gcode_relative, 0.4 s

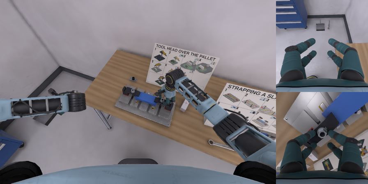R 504 -171 915, 3 2 -100, 90 43 3, 29, tips 19 -23 131, 19 23 131, -19 22 131, -19 -22 131. L 415 390 1029, 32 69 -65, 91 -42 0, 30, tips 18 23 131, 19 -23 131, -19 -23 131, -19 23 131. Base. Head 0 57. Camera 124 1 1588, 54 0 -84, 0 -100 0

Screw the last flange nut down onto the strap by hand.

T1 G91 G1 X8.5 Y11.7 Z0.4 A-0.2 B0.1 C46.8 S29.4
T2 G91 G1 X0.0 Y0.0 Z0.0 A0.0 B0.0 C0.0 S30.0
